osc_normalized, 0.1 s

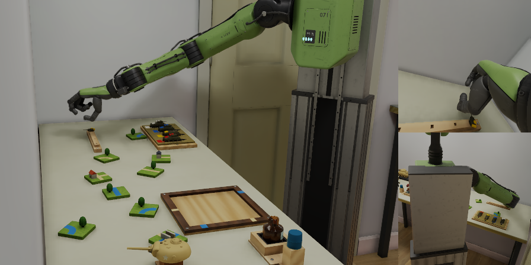R 453 -663 80, 26 -34 -91, 38 -82 42, 11, tips 18 29 107, 17 66 108, 6 43 74, -10 40 66. Base. Camera 1536 461 463, -82 -50 -27, -53 85 3

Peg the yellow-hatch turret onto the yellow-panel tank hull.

[-0.022, -0.012, -0.002, 0.036, -0.018, -0.112, 0.77, 0.000, 0.000, 0.000, 0.000, 0.000, 0.000, 0.000, 0.000, 0.000, 0.000, 0.000, 0.000, 0.000, 0.000, 0.000]
